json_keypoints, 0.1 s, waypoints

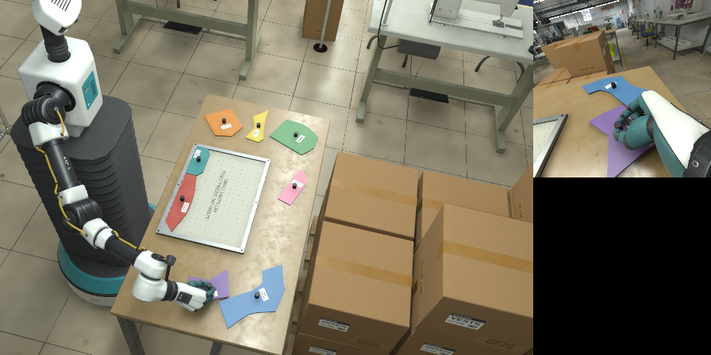R 615 -452 25, 29 68 -68, 92 -39 1, 3, tips 15 32 124, 16 58 126, 6 44 69, -9 40 62, -20 38 54. Base. Camera 837 -1140 1517, -7 62 -78, 97 21 8
{"arm": {"points": [580.2, -533.7, 105.7, 604.6, -447.9, 24.6, 626.1, -457.1, 24.7], "thumb": [14.7, 32.3, 124.1], "index": [15.8, 57.5, 125.9], "middle": [6.4, 43.8, 69.1], "ring": [-9.3, 40.3, 61.7], "little": [-19.9, 38.0, 54.1]}, "base": [0.0, 0.0, 0.000]}

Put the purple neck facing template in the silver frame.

{"arm": {"points": [580.3, -534.0, 121.5, 605.9, -448.7, 40.4, 624.3, -456.5, 40.5], "thumb": [16.0, 45.2, 120.2], "index": [18.0, 43.9, 121.1], "middle": [6.4, 43.7, 68.8], "ring": [-9.5, 40.5, 61.7], "little": [-19.3, 37.9, 53.9]}, "base": [-0.2, 0.0, -0.001]}
